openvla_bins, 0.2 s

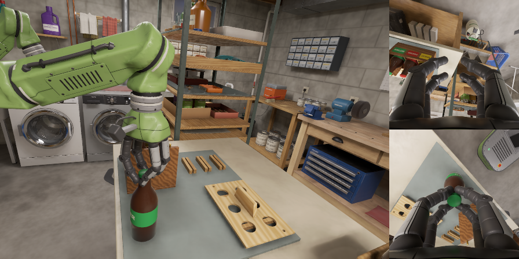R -108 99 437, -10 93 34, -92 -22 34, 1, tips 19 -8 147, 18 9 147, -18 7 148, -18 -7 148. L -482 -124 742, 31 82 48, -56 -25 79, 23, tips 19 20 146, 18 -20 147, -18 -20 146, -18 20 146. Base. Camera 431, 11 -93 -34

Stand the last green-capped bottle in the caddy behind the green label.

128 128 128 128 128 128 0 128 130 126 128 126 126 128 123 125 128 134 125 128 128 128 128 128 128 47 128 128 128 128 128 128 128 128 128 128 128 128 128 128 128
